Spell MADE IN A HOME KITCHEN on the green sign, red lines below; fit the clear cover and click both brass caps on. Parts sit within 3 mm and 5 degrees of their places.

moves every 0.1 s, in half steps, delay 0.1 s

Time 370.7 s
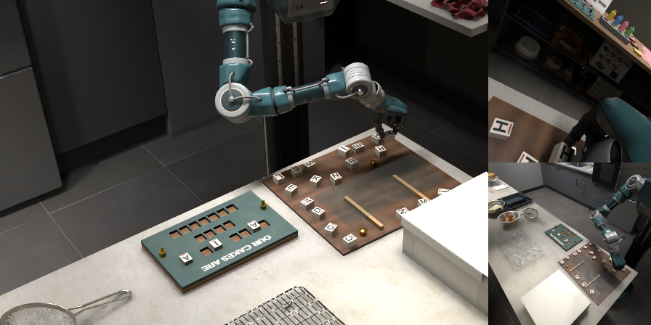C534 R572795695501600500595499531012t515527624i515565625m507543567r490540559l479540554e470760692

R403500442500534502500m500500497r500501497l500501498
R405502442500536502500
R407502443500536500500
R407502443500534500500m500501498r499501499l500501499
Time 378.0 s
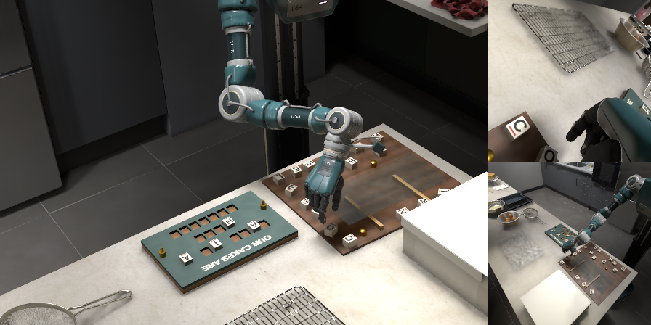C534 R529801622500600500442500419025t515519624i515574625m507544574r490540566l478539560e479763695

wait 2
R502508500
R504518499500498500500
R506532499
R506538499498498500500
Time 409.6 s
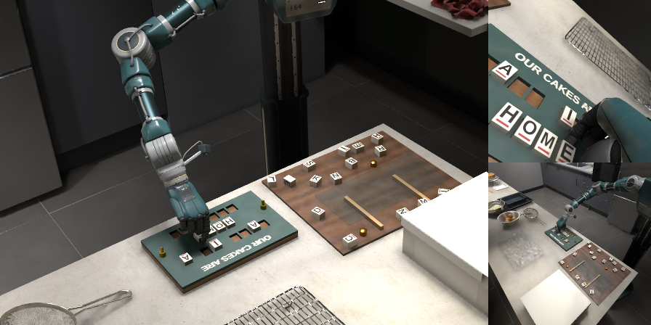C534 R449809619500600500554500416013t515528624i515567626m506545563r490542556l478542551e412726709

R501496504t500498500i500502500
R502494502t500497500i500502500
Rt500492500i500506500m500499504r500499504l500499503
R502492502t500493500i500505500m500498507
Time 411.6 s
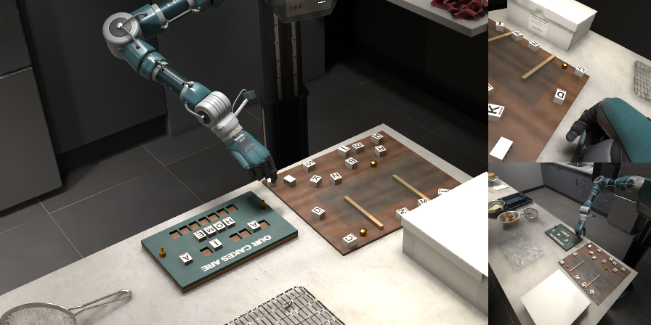C534 R496796662524595519564500423025t515519624i515575626m506543574r490540566l479539560e407720715

R552518550507496493500
R532520531505498495500
R516514514
hold
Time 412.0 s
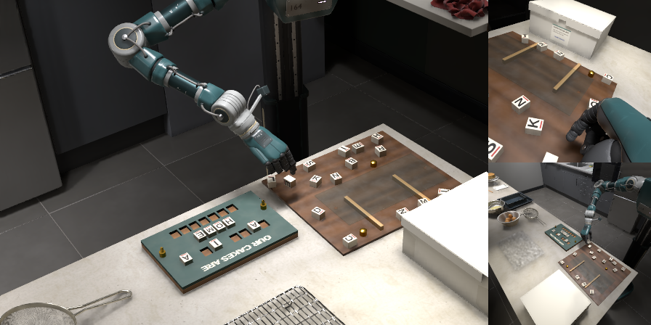C534 R505800671528593524566500425025t515519624i515575626m506543574r490540566l479539560e409726716

hold
hold
R503510506
R507522509500502500500
R509540511
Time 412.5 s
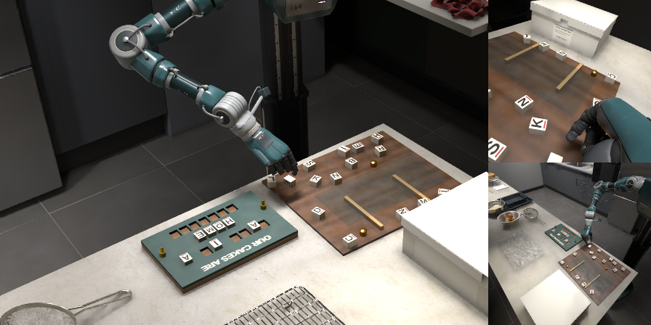C534 R505802671528593524566500425025t515519624i515575626m506543574r490540566l479539560e410728716

R509546509
R507542507
R505530505
R502516502
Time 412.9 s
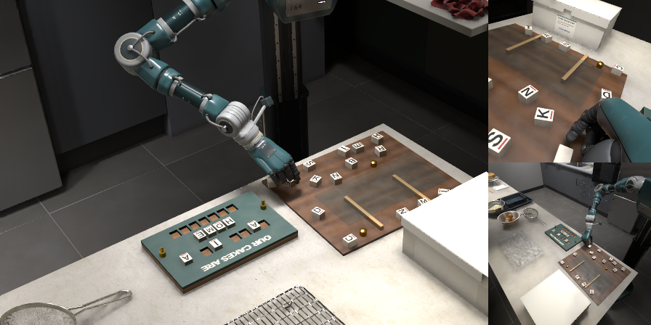C534 R507810672528593524565500424025t515519624i515575626m506543574r490540566l479539560e412734717

R501506504
R502500502
hold
hold
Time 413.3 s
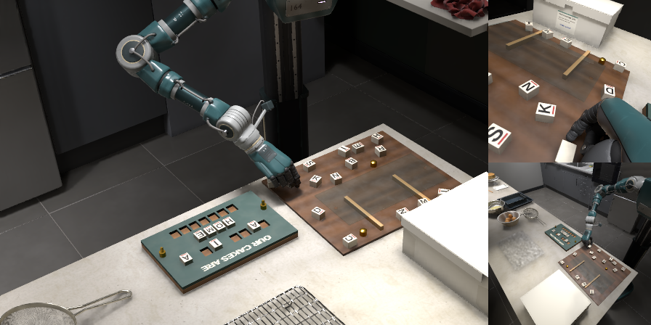C534 R507812672528593524565500424025t515519624i515575626m506543574r490540566l479539560e412734717

hold
Rt500505500i500493500
hold
Rt500505500i500493500
Rt500504500i500493500
Rt500504500i500493500
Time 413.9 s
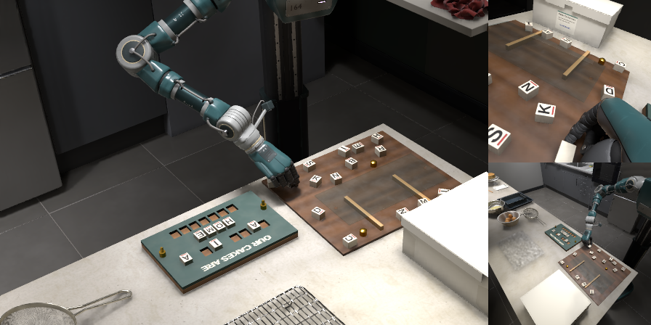C534 R507812672528593524565500424017t515524624i515568626m506543574r490540566l479539560e412734717

Rt500504500i501493500
Rt500503499i501495498
Rt500508498i501491497m500500498r500501498l500501498
Rt501514496i502487495m500500497r500500497l500500497
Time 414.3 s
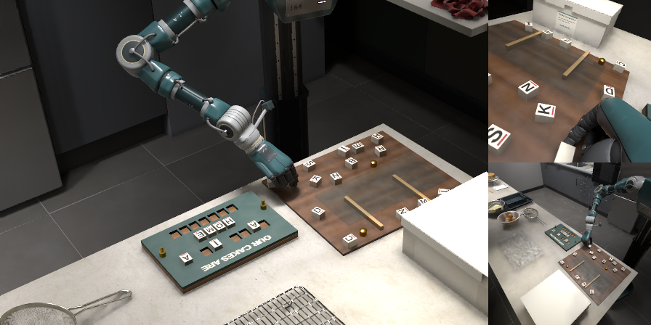C534 R507812672528593524565500424014t515524625i516564626m506543574r490540566l479539560e412734717

Rm500500497l501500497
R501490504t502514496i502487496m500500497r500500497l501500497
R501474504498500502500t501514497m500500497r500500497
R505466505490500511500t501513497m500500497r500500497l500500498e492484499
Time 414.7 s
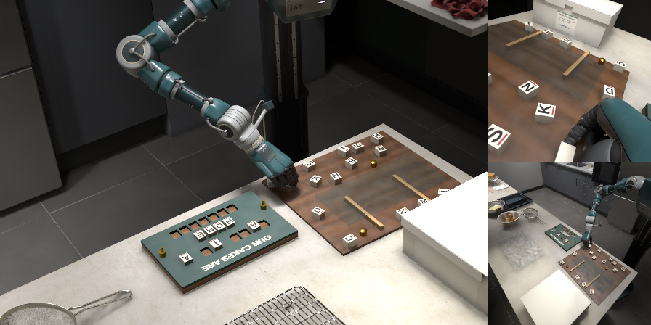C534 R507811672528593524565500424013t515526624i516563625m506544571r490540563l479539556e412734717

R509468505480498526500m500500497r500500497l500500498e499504504
R512474504469500534500
R512482504464500539500t501514497m500500497r500501497l500501498
R512490504464500541500
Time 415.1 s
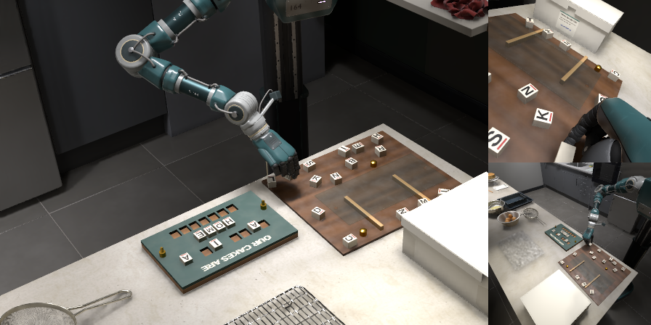C534 R507805672511599509565500424013t515526624i516563625m507544567r491540559l479540554e414738719

R512492502464500541500m500500497l500501498
R510496501464500541500m500501498r499501499
R510500501462500541500
R510506503464500543500
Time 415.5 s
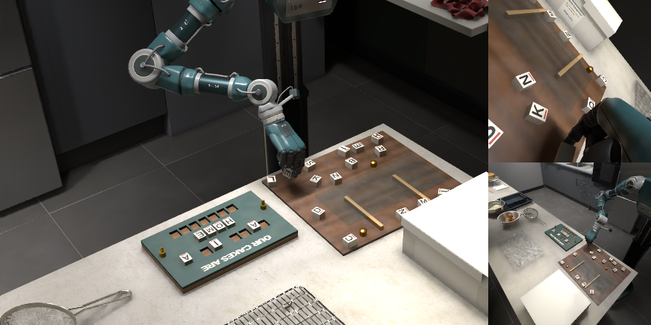C534 R508803671482597485565500424013t515526624i516563625m507544564r490541557l479541552e423750721

R512512504464500543500m500501499r500502499l500501499
R512516502464500541500
R510518501464500541500e553546507
R508522501464502541500e552540505
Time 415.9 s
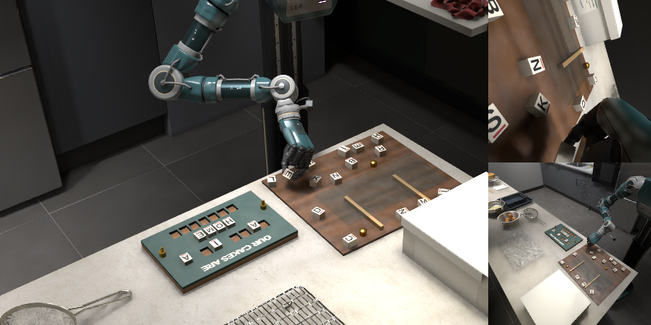C534 R509805670456581462565500424014t515526624i516563625m507546563r490543556l478542551e434762723

R508530501464502539500
R508534503474500531500
R506536503486498516500
R502528502
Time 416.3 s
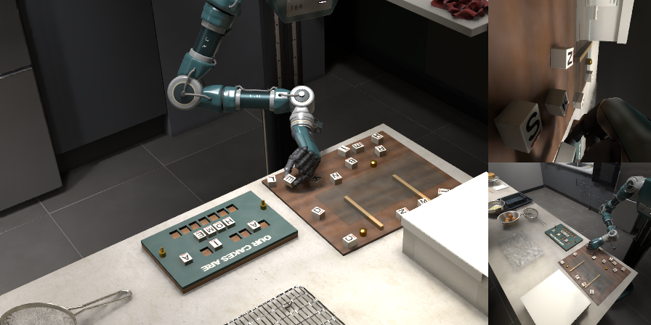C534 R509810670438559448565500424014t515526624i516563625m507546562r490543556l478542551e443768724

hold
R502504502
hold
hold
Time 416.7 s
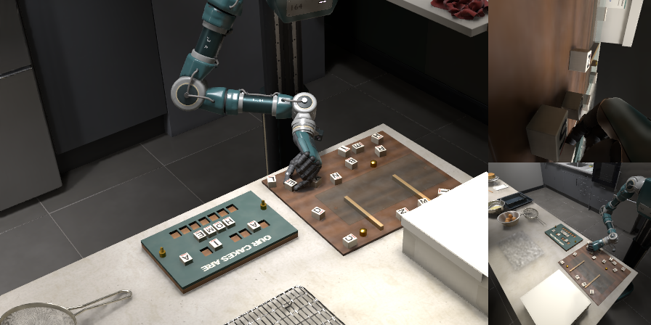C534 R509813670438558447565500424014t515526624i515563625m507546562r490543556l478542551e443768725

Rt501507499i501493499
Rt500501500i500500501
Rt500499500i500501500
Rt500498500i500501499
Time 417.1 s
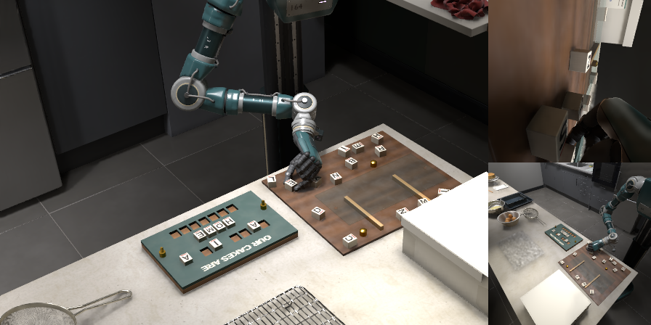C534 R509813670438558447565500424015t515525625i515565626m507546562r490543556l478542551e443768725

Rt500498500i500501499
Rt500497500i500502500
Rt500494500i500509500m500499504r500499504l500499503
Rt501495500i500508500m500499506
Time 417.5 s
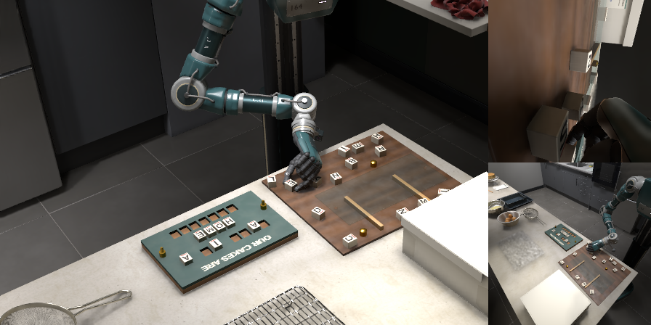C534 R509813670438558447565500424018t514523624i515566625m507546562r490543556l478542551e443768725

Rt501498500r500498507l501498506
Rm500500506l500499504
R502490502m500500505r500501503l500500503
R500474502m500499505r500500502l500500502
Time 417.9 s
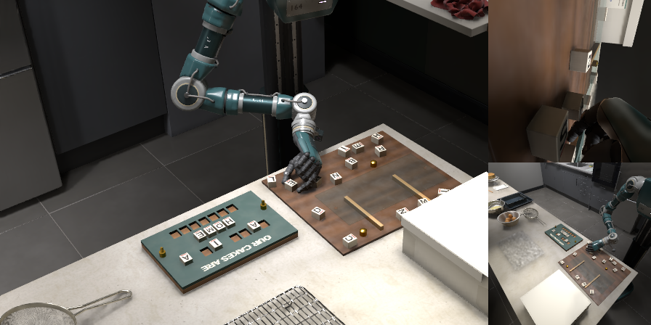C534 R509813670438558447565500424025t515519624i515574625m507544569r490541563l478540556e443768725

R498462502505500495500r500500502
R496458499512500486500
R494462497519500478500r500499501l501500501
R492472497524500473500r500499501
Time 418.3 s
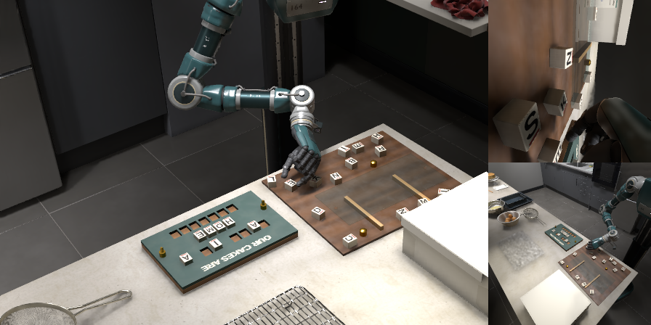C534 R509806669442565450565500424025t515519624i515574625m507543574r490541565l478540558e439765723

R490478497526500471500e456464486
R490480497526500469500l500499501e452458483
R490480497526500469500
R490482497526500469500
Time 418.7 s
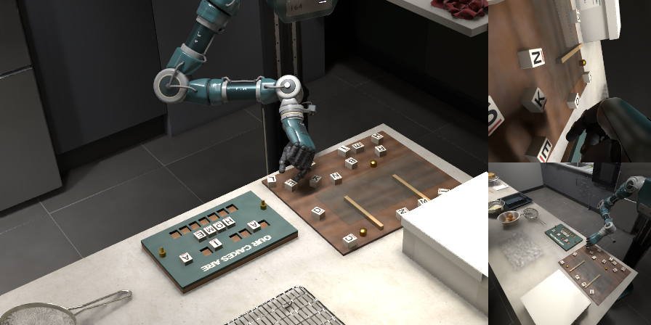C534 R507803669458583464565500424025t515519624i515574625m507543574r490540566l479539559e430757721

R492484497526500469500
R492484497524500471500
R494486497519500476500
R494490499514500484500
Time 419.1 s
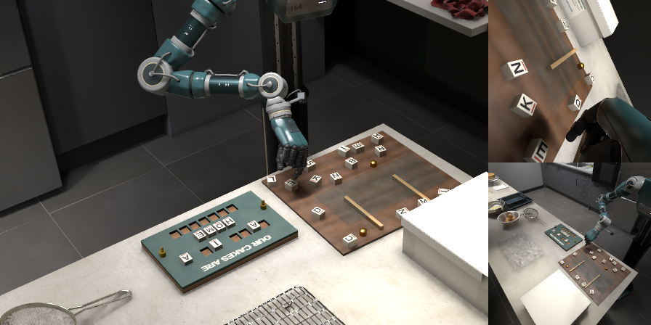C534 R506800668475594478565500424025t515519624i515574625m507543574r490540566l479539560e423750719

R498496500507500491500
R500498502503500496500
hold
hold
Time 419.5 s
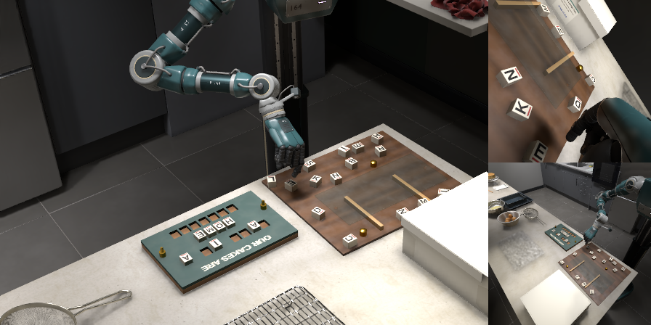C534 R506799668482597484565500424025t515519624i515574625m507543574r490540566l479539560e419746719

hold
R500500502505500495500
R500502502510498489500
R498504500516496484500
R498508500519496478500
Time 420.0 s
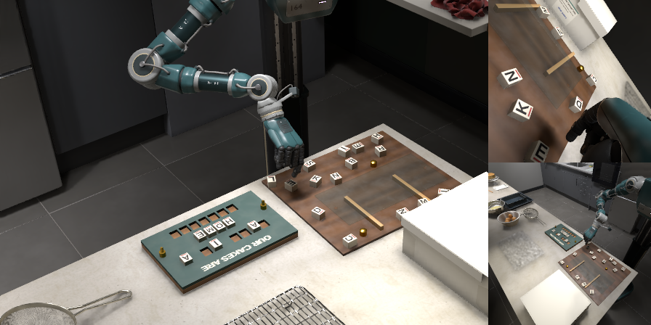C534 R506800668487599489566500425025t515519624i515574625m507543574r490540566l479539560e417743718

R498508500517496480500
R498510502512498486500
R500504500507498493500
R502502502
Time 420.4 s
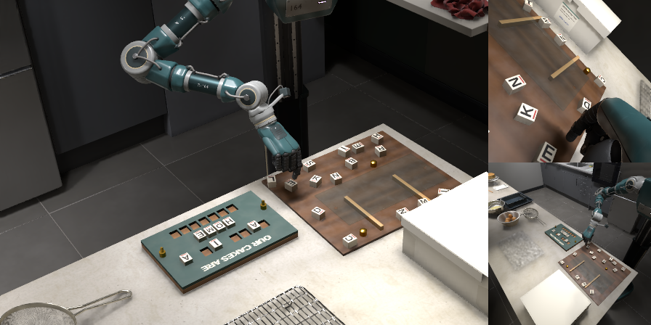C534 R505802668499600499567500426025t515519624i515574625m507543574r490540566l479539560e414738718

hold
hold
R507508505
R511518506
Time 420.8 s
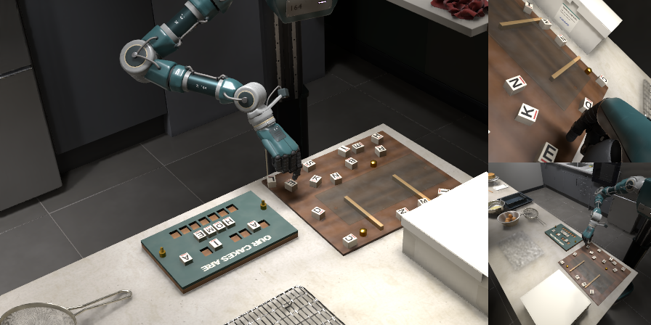C534 R505802668500600500568500426025t515519624i515574625m507543574r490540566l479539560e414738718

R513530506
R511536506498502500500
R509532505
R504522503
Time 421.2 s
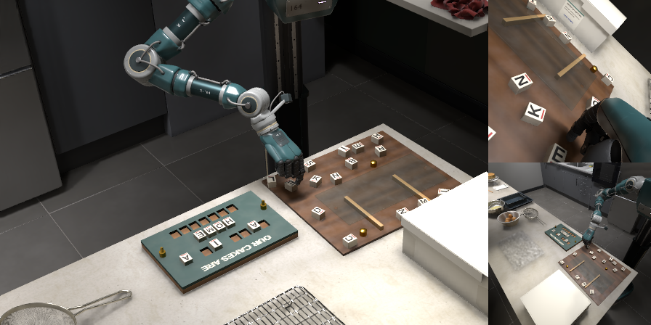C534 R508808669500600500567500426025t515519624i515574625m507543574r490540566l479539560e417744720

R502512502
hold
hold
hold
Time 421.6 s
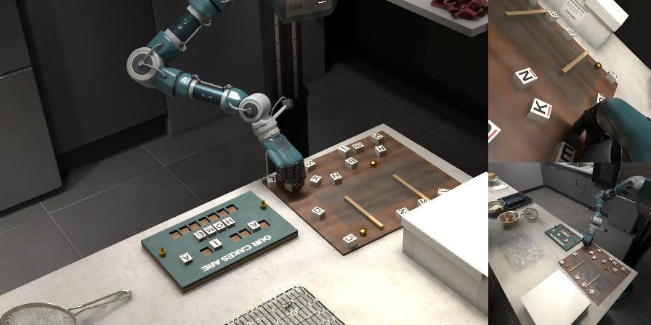C534 R508811669500600500567500426025t515519624i515574625m507543574r490540566l479539560e418745720

hold
Rt500503500i500497500
R500500502t500505500i500495500
R500502502t500505500i500495500
R502502502t500505500i500495500
Rt500504500i500495500
